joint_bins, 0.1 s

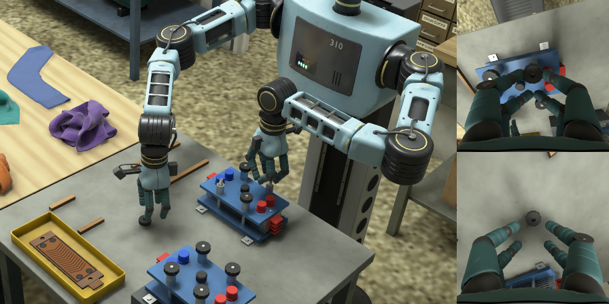R joints 78 17 -88 60 -99 83 -16, 573 -100 50, 0 0 -100, -50 -87 0, 38, tips 18 -27 131, 19 27 131, -19 27 131, -19 -27 131. L joints 81 32 -86 119 -97 93 164, 364 56 129, 0 0 -100, 22 97 0, 23, tips 19 19 131, 19 -20 131, -19 -7 127, -19 9 127. Torso joints 745. Base. Camera 1441 819 1125, -63 -52 -58, -68 73 9

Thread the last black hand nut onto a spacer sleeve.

126 129 127 129 127 125 129 87 128 128 128 128 128 128 128 128 128 128 128 128 126 129 127 128 126 127 132 18 128 128 128 128 128 128 128 128 128 128 128 128 128 128 128 128
